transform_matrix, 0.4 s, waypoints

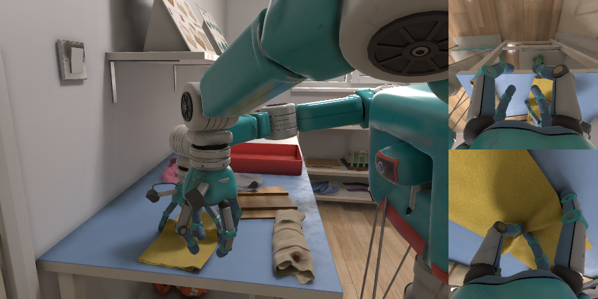R 562 10 11, 0 1 -100, -14 -99 -1, 0, tips 0 -6 120, 76 0 122, 0 8 121, -76 0 122. L 483 208 110, 0 0 -100, 74 67 0, 44, tips 0 29 123, 29 0 123, 0 -29 123, -28 0 123. Base. Camera 405 646 371, 12 -96 -24, -99 -13 0
right matrix: 0.990 -0.140 0.002 0.562 -0.140 -0.990 0.009 0.010 0.001 -0.009 -1.000 0.011; gripper: 0.000; thumb: 0.000 -0.006 0.120; index: 0.076 0.000 0.122; middle: 0.000 0.008 0.121; ring: -0.076 0.000 0.122
left matrix: -0.672 0.741 0.002 0.483 0.741 0.672 0.004 0.208 0.001 0.004 -1.000 0.110; gripper: 0.044; thumb: 0.000 0.029 0.123; index: 0.029 0.000 0.123; middle: 0.000 -0.029 0.123; ring: -0.028 0.000 0.123
base: 0.000 0.000 0.000

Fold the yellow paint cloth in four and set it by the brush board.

right matrix: 0.990 -0.140 0.001 0.561 -0.140 -0.990 0.007 0.010 0.000 -0.007 -1.000 0.022; thumb: 0.000 0.009 0.109; index: 0.075 0.000 0.122; middle: 0.000 -0.016 0.102; ring: -0.075 0.000 0.122
left matrix: -0.672 0.741 0.002 0.483 0.741 0.672 0.004 0.208 0.002 0.004 -1.000 0.109; index: 0.029 0.000 0.124; ring: -0.029 0.000 0.123
